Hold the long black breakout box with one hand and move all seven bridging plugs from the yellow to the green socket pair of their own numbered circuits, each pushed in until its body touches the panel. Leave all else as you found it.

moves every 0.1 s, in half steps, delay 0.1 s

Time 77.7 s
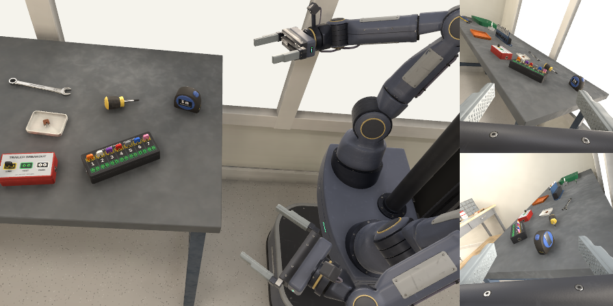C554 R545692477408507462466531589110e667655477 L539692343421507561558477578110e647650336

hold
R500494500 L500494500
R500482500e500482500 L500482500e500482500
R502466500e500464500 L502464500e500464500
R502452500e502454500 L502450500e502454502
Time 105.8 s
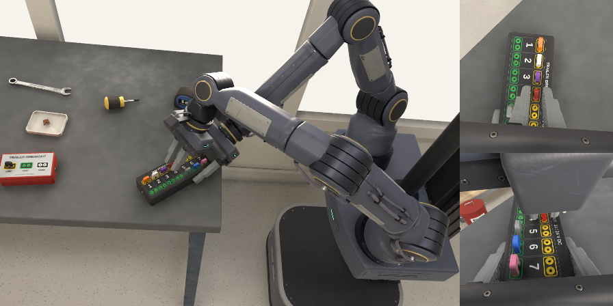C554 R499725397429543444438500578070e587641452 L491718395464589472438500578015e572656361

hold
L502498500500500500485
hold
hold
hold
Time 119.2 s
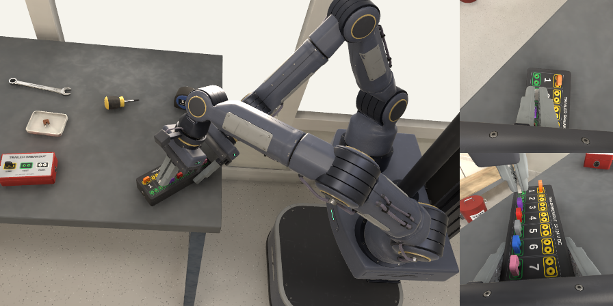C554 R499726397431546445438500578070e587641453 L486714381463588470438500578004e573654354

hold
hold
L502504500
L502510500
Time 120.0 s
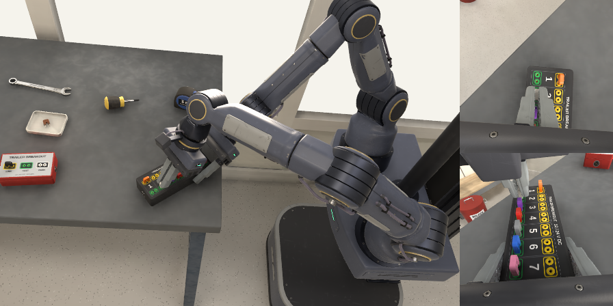C554 R499726397430546445438500578070e587641453 L487717381462588470438500578004e573654354

R502510500500500500500 L502520498
hold
hold
L502506500
L502500500500500498511
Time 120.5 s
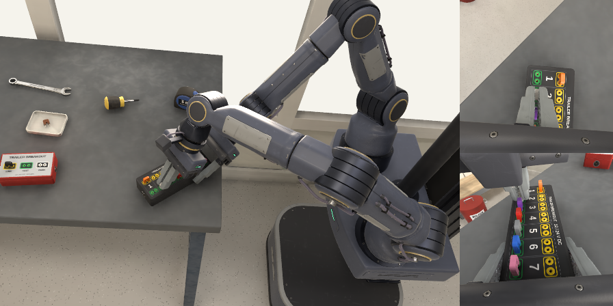C554 R499726397430546445438500578070e587641453 L487718381462588470438499578004e573655354

L502498500
hold
hold
L502496498
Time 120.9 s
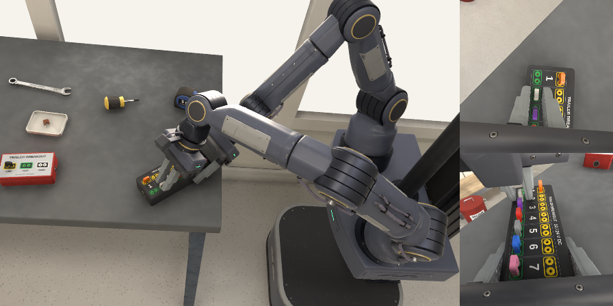C554 R499726397430546445438500578070e587641453 L487718381463588470438500578015e572655354

L500486498
L496474496
R502510500502500498500 L492470498498500502500
L486474500
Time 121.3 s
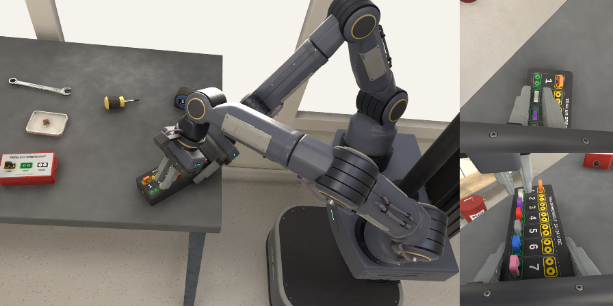C554 R499726397430546445438500578070e587641453 L486715380463588470438500578015e573655354

L478484506
R502510500502500498500 L468490514
L466500518498500502500
L470506516
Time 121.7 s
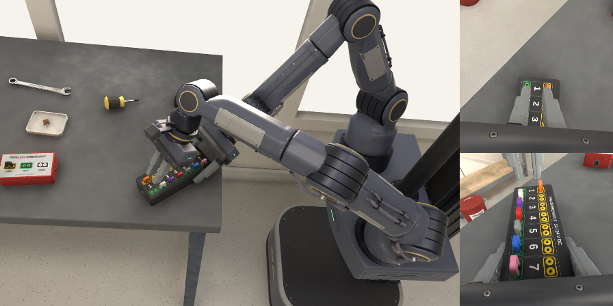C554 R499726397431546445438500578070e587641453 L480712382462587470438500578015e570658358

L482516506
L492524500500500502500
L498526498
L502520500
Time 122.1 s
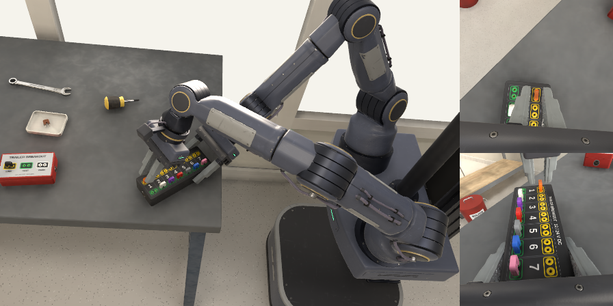C554 R499726397431547445438500578070e587641453 L477716383461587469438500578015e567662361

L502512500
hold
hold
L502498500500500500485
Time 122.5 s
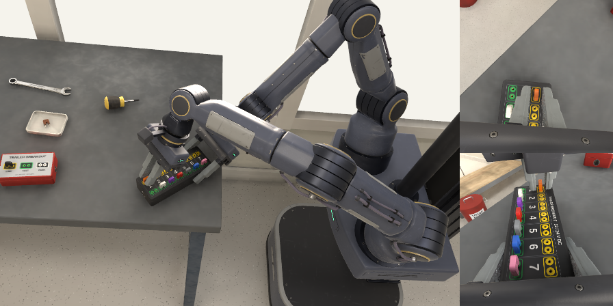C554 R499726397431547445438500578070e587641454 L477718383461587469438500578015e567662361

hold
hold
hold
hold
hold
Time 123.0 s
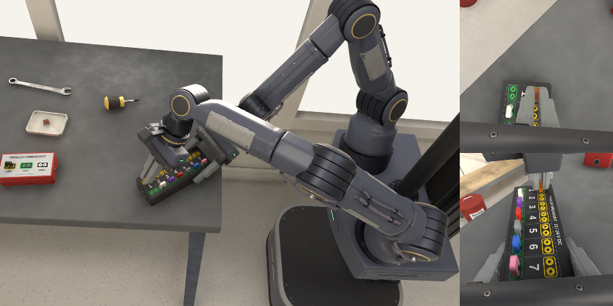C554 R499726397431547445438500578070e587641454 L477718384461587469438500578004e566662361

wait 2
L502492500
L502484500
L502476500
L502472500
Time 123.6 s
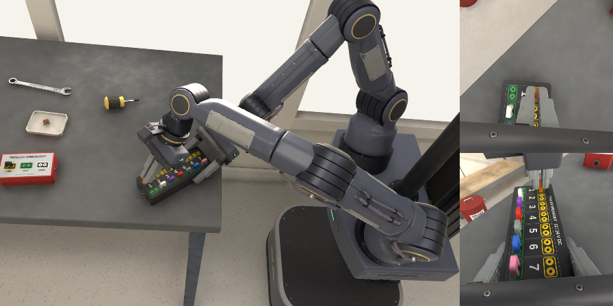C554 R499726397430546445438500578070e587641453 L477717384462587469438500578004e567662361

L504474496
L508486492
L516494482
L522498474
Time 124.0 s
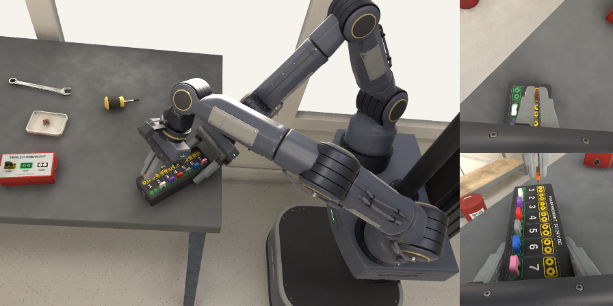C554 R499726397431547445438500578070e587641454 L478712382461587469438500578004e568661361

L524504472
L520508476500500500500
L512510486
L506510494
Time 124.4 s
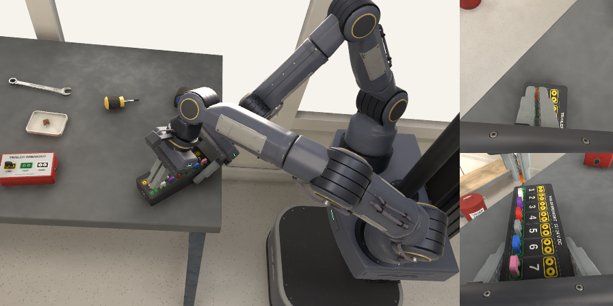C554 R499726397431547445438500578070e587641454 L482714377461586469438500578004e571657355

hold
hold
hold
L502504500
L502510500
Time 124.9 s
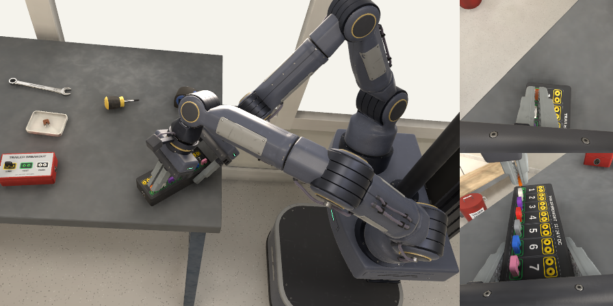C554 R499726397431547445438500578070e587641454 L482715377461587469438500578004e571656354

L502514500
L502516500e498502506
R502510500500500500500 L502520500
L502522500
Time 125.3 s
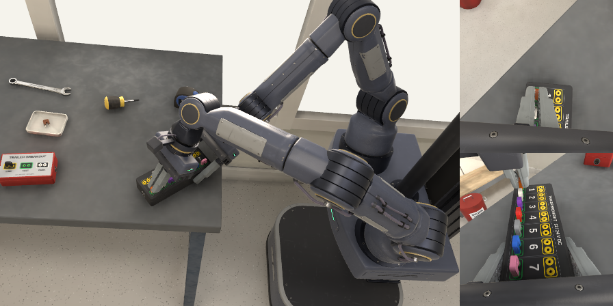C554 R499726397431547445438500578070e587641454 L482717377460586469438500578004e571656354

L502520500
hold
hold
R502504500 L502506500
R502498502 L502500500500500498511
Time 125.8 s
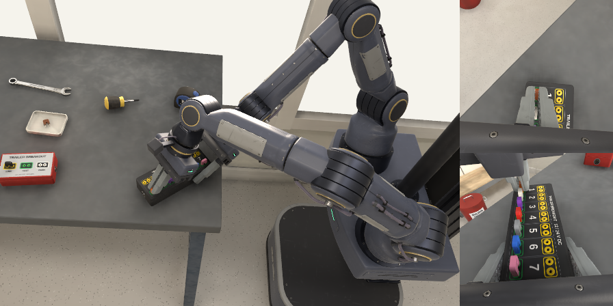C554 R499726397431548445438500578070e587641454 L482718377460586468438500578004e571656355

L502498500
hold
hold
hold
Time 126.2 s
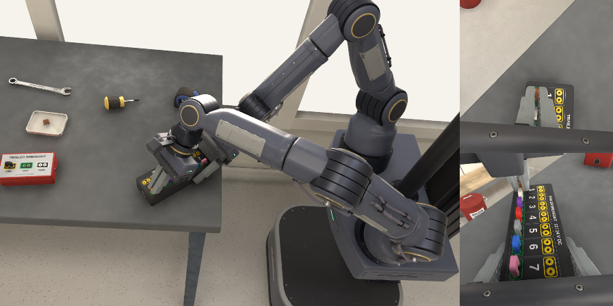C554 R499726397431547445438500578070e588641454 L482718377461586468438501578010e571657355

hold
L502496500
L502488500
L504476500500500500540
L512456496500500500540
